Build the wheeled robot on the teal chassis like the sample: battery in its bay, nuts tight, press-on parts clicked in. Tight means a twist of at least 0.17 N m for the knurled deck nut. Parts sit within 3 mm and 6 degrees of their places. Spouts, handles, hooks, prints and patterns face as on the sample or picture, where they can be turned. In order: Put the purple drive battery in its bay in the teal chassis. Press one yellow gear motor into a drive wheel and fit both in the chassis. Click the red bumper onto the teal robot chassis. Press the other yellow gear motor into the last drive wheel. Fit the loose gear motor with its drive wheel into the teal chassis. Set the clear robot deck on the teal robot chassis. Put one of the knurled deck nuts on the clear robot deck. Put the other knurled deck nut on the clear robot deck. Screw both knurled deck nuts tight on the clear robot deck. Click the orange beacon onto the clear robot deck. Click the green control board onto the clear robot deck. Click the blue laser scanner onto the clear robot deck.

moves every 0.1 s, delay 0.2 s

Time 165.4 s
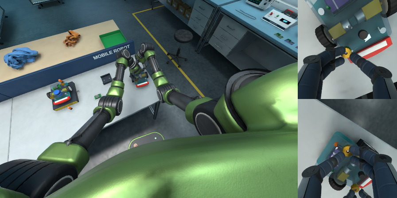C564 R485674411504600499595495468008t500487645i512512646m488512647e528630326 L474674382496600500599504489008t500513646i512488647m488488647e452627296

R500498498500420501500 L500499500501420499500
R500500498499433501500 L501501500501433499500
R499504497499456501500 L501505500502456499500
R499507497499491501500 L501507499501492499500
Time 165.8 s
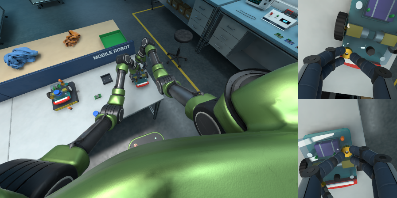C564 R486675411505600503587495549008t500487645i512512646m488512647e526618337 L474674382496600496574506567008t500513646i512488647m488488647e453635287

R498506498500529501500 L501506498501529500500
R499504499500557500500i500499500 L500505497500557500500i500501500
R498503500500573500500t500500501 L500504498500573500500
R498503501500579501500i500498500 L500504499500580499500
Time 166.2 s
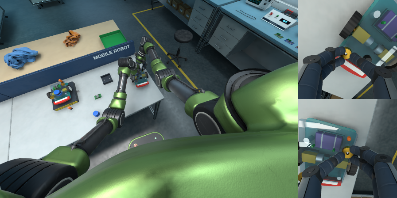C564 R485676411504600503583495556008t500487645i512513647m488512647e526620336 L474676383497600497569505572007t500513646i512488646m488489646e453635288

R498503501500582501500 L500504499500582498500
R498500501500569502500i500497500 L501501498499570497500t500500499m500497501
R499496501501546502500 L501496498499546497500
R499494500501510501500i500496499 L501494498499510498500m500496501
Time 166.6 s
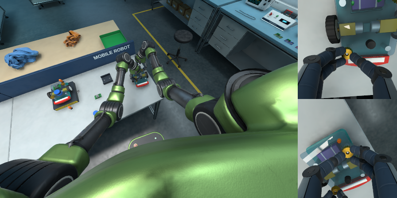C564 R485676412505600498597495476008t500488645i512513647m488512647e528631327 L474676383494600501600506497006t500513646i512489646m488491646e452625299

R500494498501473500500 L501494499500473499500i500500501m500496502
R500494497501444500500i500496498 L501495499500445500500m500499500
R500496496500428500500 L500497499500429499500m500501500
R500497497500422501500i500501500 L500498499500422499500
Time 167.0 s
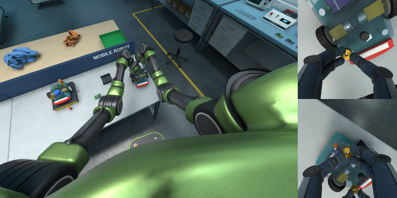C564 R485675411505600498595495468007t500487646i512511647m488512647e528630326 L474675382495600501599505489008t500513645i512488647m488487647e452627296

R500498498500420501500 L500499500501420499500
R500500498499432502500 L500501500501433499500
R500504498499456502500 L501505500502456499500
R499506497499491501500 L501507499501492499500
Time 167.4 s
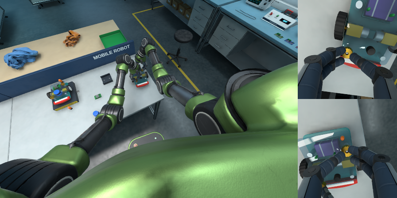C564 R486675411505600503587494549007t500487646i512511646m488512647e526618337 L474675382496600496575506566008t500513645i512488647m488488647e453635287

R499505498500529500500 L501506498501529500500
R498505499500557500500 L501505497500557500500
R498504500500573500500 L501505497500573500500
R498504500500580501500t500499500i500501501 L501505499500580499500
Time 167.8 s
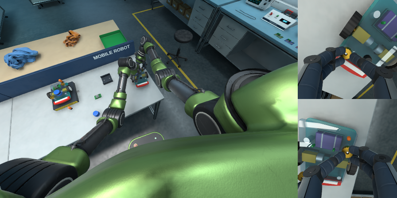C564 R485676411504600503583495556006t500488646i512511646m488512647e526619337 L474676383496600497569505572007t500513645i512488647m488489646e453635288

R498504501500582501500 L500504499499582498500
R498501501500569502500i500502501 L501501500499569497500
R498497500501546502500 L502497499499546497500t500500501i500499501
R499495499501510502500i500503501 L502495500499511497500
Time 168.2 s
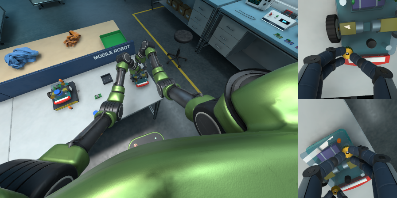C564 R485676412506600499597494476006t500487645i512510646m488512647e528630327 L474676383493600501600507497007t500513645i512489646m488489647e452626299

R500494498501473501500 L502495500500473498500
R501495497500444500500 L501495499500445499500
R501496496500429500500i500500501 L500497498500429500500
R500496497500422501500i500499500 L500497498500422499500
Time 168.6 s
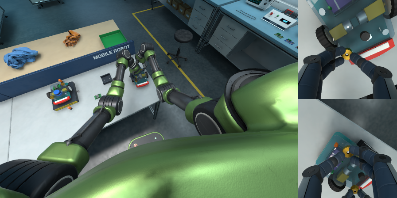C564 R485675411505600498595495468008t500487646i512512647m488512647e528630326 L474675382495600500599505489008t500513646i512488647m488488647e452627296

R500497498500420502500 L500498499501420499500
R500500498499432502500 L500501501502433499500
R500505498499456502500 L501506501502456499500
R499507497499491501500 L501507500501492499500
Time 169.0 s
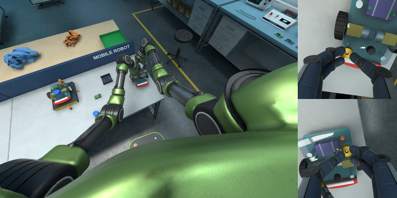C564 R486675411505600503587494549008t500487646i512512647m488512647e526618337 L474675382496600496575505566008t500513646i512488647m488488647e453635287

R499506498500529500500 L501506497500529500500
R498504499500557500500 L501505497500557500500
R498503500500573500500 L501505497500573500500
R498503500500580501500i500498499 L501504498500580499500
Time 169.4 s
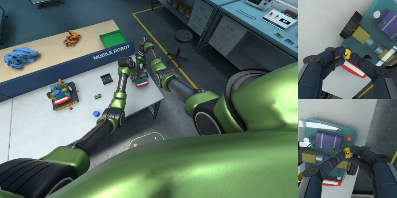C564 R485676411504600502583495556008t500488645i512513647m488512647e526619337 L474676383496600497569505572007t500513646i512488646m488489646e453635288

R498503501500582501500i500497499 L500504499499582498500
R498501502501569502500 L500501499499569497500t500499499i500501500m500497501
R498496502501545502500t500499501i500497499 L501497499499546497500
R499494501501510501500 L501495499499511498500
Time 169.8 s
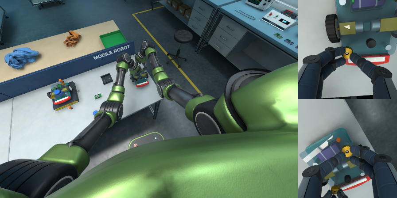C564 R485676412505600498597494476007t500488645i512513647m488512647e528631327 L474676383494600501600507497007t500513646i512488646m488490646e452625299

R500494499501473500500i500496498 L501495499500473499500i500501501m500497501
R500495497501445500500 L500495499500445499500i500500501
R501496496501428500500i500499500 L500496498500428499500m500500501
R500496497500422501500i500501501 L500497499500422499500m500501500
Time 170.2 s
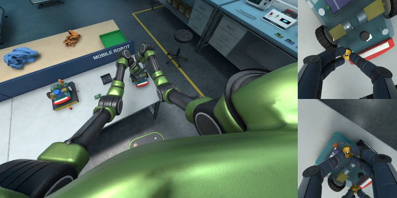C564 R485675411505600498595495468007t500487646i512511646m488512647e528630326 L474675382495600500599505489007t500512645i512489647m488488647e452627296

R500497498500420501500 L500498499501420499500
R500500498499433502500 L501501501501433499500
R500505497499456502500 L501506501502456499500
R499508497499491501500 L501509499501492499500
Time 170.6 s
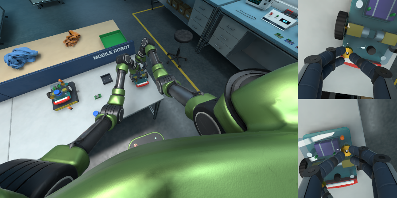C564 R486675411505600503587494549007t500487646i512511647m488512647e526618337 L474674382496600496574506567007t500512645i512488647m488488647e453635287

R498510498500529500500 L501510497501529500500
R498510499500557500500 L501510496500557500500
R498509499500573500500 L501510497500573500500
R499509500499579501500i500502501 L501509499499580499500t500501501i500499501m500497501
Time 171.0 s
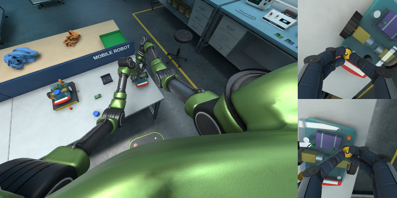C564 R485676412504600503583495556007t500487646i512511646m488512647e526619337 L474676383496600497569504572006t500512645i512489646m488490646e453635288

R499508501499582502500 L500509500499582498500
R499504502500569502500i500505502 L500505500499570497500m500496502
R499497502500546502500i500506503 L501498499498546497500m500495502
R500493501 L501494497498524498500t500502501
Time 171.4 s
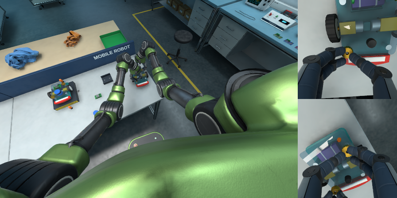C564 R485676413505600499597495476005t500488645i512508645m488512647e528631328 L474676384494600501600506497005t500512645i512488646m488491645e452625300

Ri500507504 Lm500495502
Ri500506503 Lm500496501
Lt500500499m500499500
Ri500500499 Lt500499500i500501500m500501500
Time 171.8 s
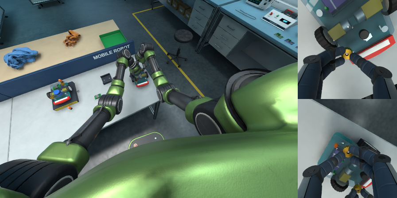C564 R485675411503600497586496450008t500487646i512513648m488512647e528633323 L474675382496600501595504469009t500513646i512488647m488487647e452622300

Ri500497499 Lm500502500
Ri500497499 Lm500502499
R500499500501496501500t500492500i500505499m500507500 L499499501500490498500t500508500i500492500m500493500
R500499499502488503500i500507499m500508500 L498499502500471496500m500492500
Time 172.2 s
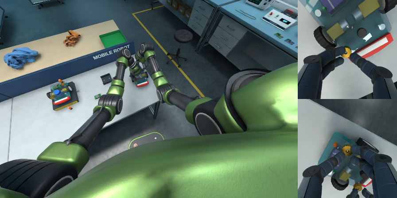C564 R485674411503600498586496449008t500487646i512513648m488512647e528633323 L474674382496600501595504468008t500513646i512488647m488487647e452622300

R500499498502481503500 L498499502500453496500m500493500
R500499498502477503500 L498500500500442497500
R500499498501475502500 L499499499501438498500
R500499498501474501500 L499499499501436499500
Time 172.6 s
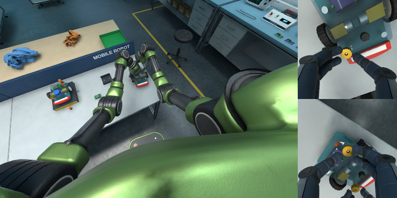C564 R485674411501600499592499461022t500480646i512519647m488519647e529633324 L474674382499600500600501499022t500520646i512481647m488481647e451628295

R501499498500474500500 L500499499501436499500
R501499499500474500500 L500499499501436499500
R501501499500478500500 L500501499501447499500
R500506498 L500505499501465500500
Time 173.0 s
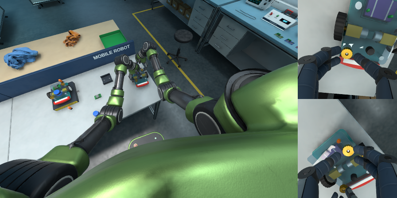C564 R485674411500600500599500488023t500479646i512520647m488520647e529630327 L473675383499600499577501564023t500521646i512480647m488480647e452636286

R500508498 L500508499501483500500
R499509498 L500510499
R500507499 L500508499
R500505499 L500505499
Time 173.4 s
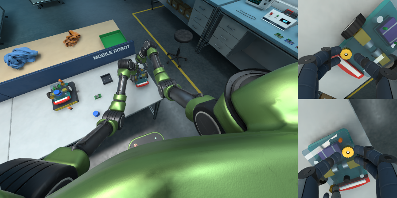C564 R485676411500600500600500503023t500479646i512520647m488520647e529628329 L473676383500600500547500588024t500521646i512480647m488480647e454638283

hold
hold
hold
hold
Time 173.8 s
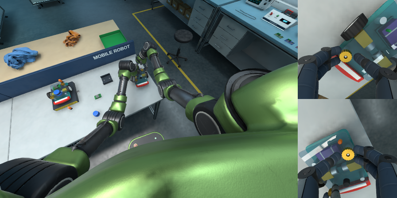C564 R485678411500600500600500504023t500479646i512520647m488520647e529628329 L474678383500600500547500588024t500521646i512480647m488480647e454638283

hold
R499499498
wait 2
R500499497t500502500i500499500m500498500 Lt500498499i500502499m500501499
R500500497500499500500t500510497i500493498m500492498 L500500498t500490497i500508498m500507498
Rt500504500i500497500m500496500 L500501498t500497500i500504500m500503500
R500501498t500506497i500495498m500495498 L500501498t500498500i500502500m500502500
Rt500513494i500488496m500491496 Lt500488495i500510496m500510497
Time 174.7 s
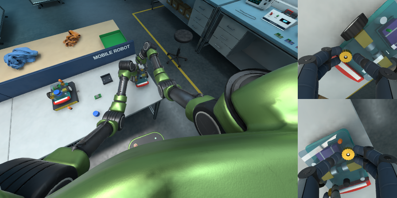C564 R485678411500600500600500504017t500483645i512518646m488516646e529628329 L474678383500600500547500588018t500517645i512483646m488482646e454639282

Rt500519491i500484494m500487494 Lt500477489i500518492m500518493
Rt500520491i500482494m500487495 Lt500477488i500519492m500518492
Rt500514494i500486495m500492497 Lm500518493
hold
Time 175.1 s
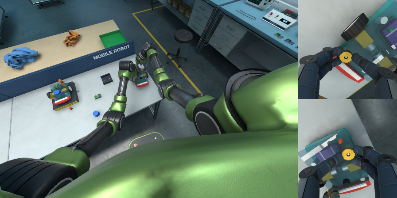C564 R485679410500600500600500504014t500484644i512518646m488513645e530628329 L474679383500600500547500588015t500516644i512485646m488483646e454639282

hold
R501500500499508500500 L500500498500507500500m500518493
R501500501499515500500 L500500498500514499500
R501500501500521500500t500515494i500486495m500492497 L500500498500520499500
R500500501500523501500t500518492i500484494m500490496 L500500498500523500500
R500500501500524501500t500521490i500482493m500487495 L500500498500524500500
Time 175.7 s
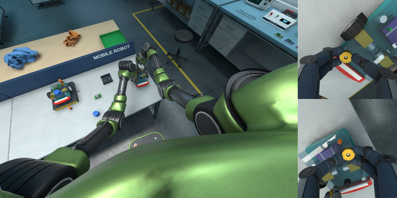C564 R485679411500600499600500495014t500484644i512517646m488513645e530630328 L474679383500600500554500584014t500516644i512485646m488484646e453638283

R500500501500524500500t500522489i500481492m500486494 L500500498500524500500
R500499501501524500500t500521490 L500500498500524499500
R500499500501523500500t500521490i500480492 L500500498500523499500t500478490m500514494
R500499500501518500500 L500500498500518500500t500479490
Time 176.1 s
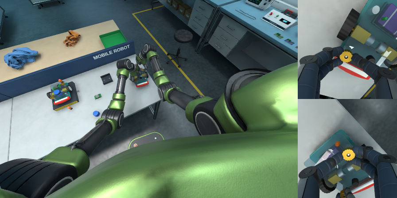C564 R485679411500600499596500471013t500485644i512518646m488513645e530633324 L474679383500600500573500568014t500516644i512484646m488485645e452636286

L500500498500511500500
L500500499i500520492m500512495
hold
hold
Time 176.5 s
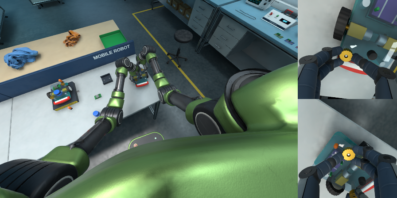C564 R485679411500600500589500455013t500485644i512518646m488513645e530634322 L474679383500600500584500554014t500516644i512483646m488487645e451635288

hold
Rt500511495i500489496m500493497 Lt500489496i500511497m500506498
R499498500t500499500i500499500m500499500 L500499499t500501500i500501500m500501500
Rt500498500i500501500m500501500 L500498499t500502500i500499500m500499500
R499497500i500501500m500501500 L500497499i500499500m500499500
R499495499 L500495499
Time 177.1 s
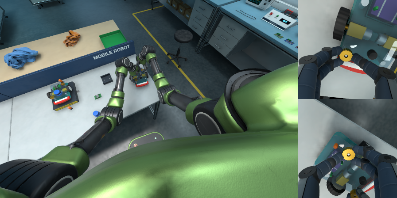C564 R485679411500600500589500454016t500483644i512519646m488514645e530634322 L474679383500600500584500554016t500517644i512481647m488486645e451635288

R499492499500499500500 L500493499500499500500
R499489499500490500500t500501500 L500489499500490500500
R499487499500481501500i500498499 L500487499500481500500m500500499
R499490499500474501500 L500490499500474500500m500499500
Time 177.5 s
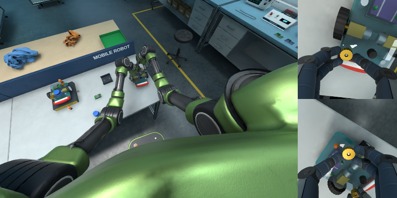C564 R485677411500600500589500454018t500482644i512521646m488515645e530634322 L474677382500600500584500554019t500518644i512480647m488485646e452635287

R500494499500471501500t500498500i500499500m500503500 L499495499500471500500t500501501m500497501
R500497499500469500500t500497501i500500501m500504501 L499498499500469500500t500502501m500496501
R500498499500470500500i500501501m500504501 L499499500501470500500t500502501
R500498499500478500500t500498501m500503501 L500499499501478500500t500502501i500499500
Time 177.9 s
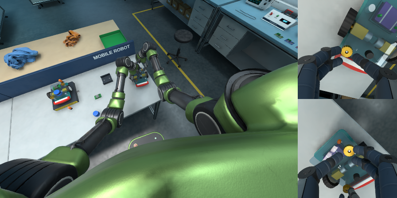C564 R485675411499600500598500480018t500482644i512519646m488516645e530630327 L474675383500600499566501575020t500518644i512480647m488483646e453637285

L500499499
R500499498t500499501 Lm500499500
hold
hold
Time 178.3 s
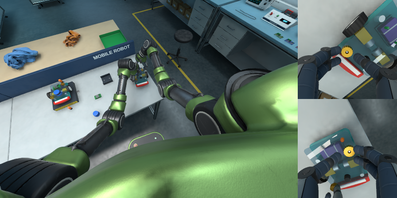C564 R485675411499600500600501503022t500480645i512520646m488519646e529627330 L474675383500600500547500588023t500520645i512480647m488481646e454638283

hold
R501504499 L498503500
R501508499501499499500 L497507502
R502510499 L497509502
R501509499 L498508501
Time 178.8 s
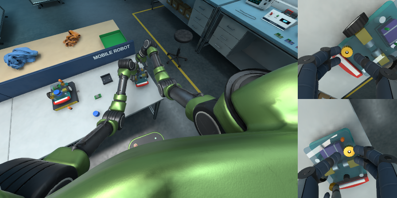C564 R485675411500600499600501503023t500479646i512520646m488520646e529627330 L474675383500600500547500588024t500521646i512480647m488480646e454638283

R500506498 L499506500
hold
hold
L499500498m500500501
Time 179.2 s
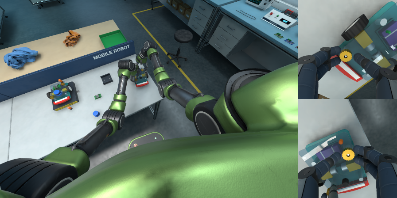C564 R485678412500600500600500504023t500479646i512520646m488520646e529628329 L473678384500600500547500588024t500521646i512480647m488480646e453638283

hold
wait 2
R500499499t500505500i500496500m500497500 L500499499t500496500i500504500m500505500
R500500499500500501500i500495500m500496500 Lt500495500i500505500
Rm500496500 L500500499500499501500i500505500m500505499
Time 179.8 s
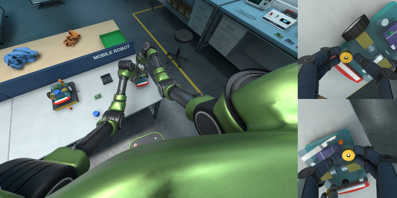C564 R485678411500600500600500504023t500479646i512520646m488519646e529628329 L473678384500600500547500588024t500521646i512480647m488480647e453638283

R500501499t500507497i500495498m500496499 L500501499t500495498i500503499m500505498
Rt500514494i500490496m500491497 Lt500491495i500506497m500509496
R500501499t500514493i500489495m500491496 L500501499500500500500
Rt500513494i500490496 Lt500490497i500506498m500510497
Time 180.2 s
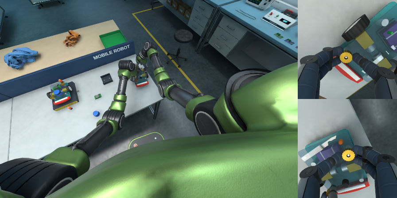C564 R485679412499600500600501504017t500483645i512517647m488516646e530628330 L473678384499600500546500589017t500517645i512484646m488482647e454638284

Rt500513494i500488496m500491497 Lt500487495i500508497m500513496
Rt500514494m500491497 Lt500484494i500511497m500516495
Rt500518492i500485494m500488495
Rt500521490i500483493m500485494 Lt500485494i500510497m500515495
Ri500482493 Lt500486495i500509497m500514495
R500499499500502500500t500522489i500481493m500484494 L500500499500504500500t500487495i500508497m500513495
R500499499500505499500 L500500500501511499500t500488496m500512496
R500500500500508499500 L500500500501518499500i500507498
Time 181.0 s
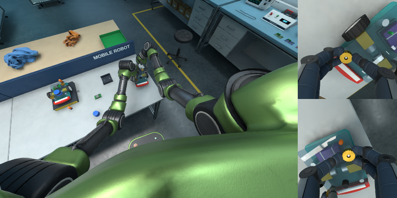C564 R485679412500600500600500504014t500484644i512517646m488515645e530628330 L473679384499600500546500589015t500516645i512485646m488483647e454638284

R500500499500509500500t500520491i500483493m500486495 L500500499501522499500i500507497
R500499499500510500500t500521490i500481493m500484494 L501500499500523499500t500486495i500509497m500513496
R500499499500510500500 L501500499500524500500t500485494i500510496m500514495
R500499499500510500500 L501500499500524500500
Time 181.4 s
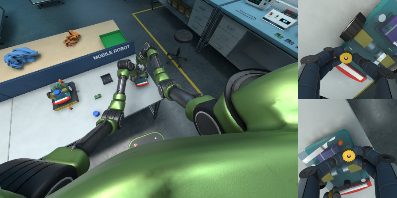C564 R485679412500600500600500496014t500485644i512517646m488515645e530629328 L473679384500600500562500579015t500516645i512485646m488483647e452637285

R500500499500509500500 L500500499500524500500t500486494
R499500499500508501500 L500500499500520499500m500512496
L500499499500513499500
Rt500520491i500483493m500484493
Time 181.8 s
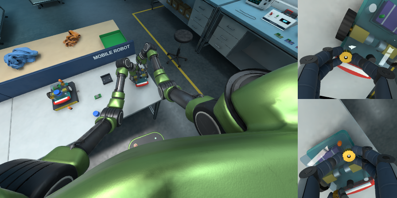C564 R486679412501600500599499486014t500485644i512516646m488516646e530630327 L473679384500600500580500561015t500516645i512483646m488484646e451635288

Li500514495
hold
hold
R499499498t500510496i500491497m500492497 Lt500493497i500508497m500506498
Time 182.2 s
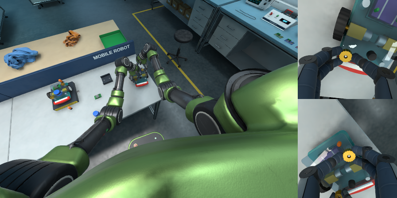C564 R485679412500600500599500483014t500485644i512516646m488516646e530630327 L473679384501600500584500554015t500515644i512482646m488485646e451634289

R499498498t500499500i500499500m500499500 Lt500499500i500501500m500500501
Rt500498500i500501500m500501500 L499498500t500501500i500499500m500498500
R499497498i500501500m500501500 L499497500t500503500i500498500m500497500
R499495498 L499495500t500502500
R499493498 L499492500501499500500
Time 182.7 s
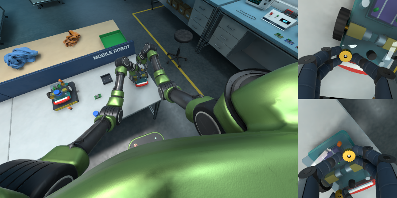C564 R485679412500600500599500483019t500483644i512519646m488519646e530630327 L473679384501600499584500554019t500517645i512480647m488482647e451634289

R500489498500497500500 L499489499501491501500m500501499
R500487498500494500500i500499499 L499488499501483501500i500501500
R500489499500491500500 L499490499500475501500
R500494499500490500500t500499501 L499494499500472500500t500501500m500499500
